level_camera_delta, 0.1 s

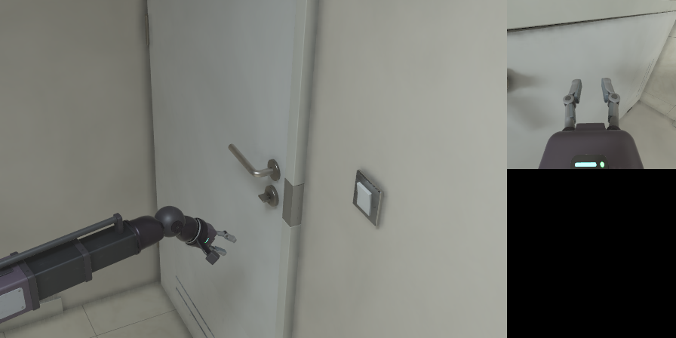R -29 1303 1534, 68 64 35, -57 77 -29, 30. Camera 2200, 2 57 82, 100 -3 0

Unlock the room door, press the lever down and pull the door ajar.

R500500500
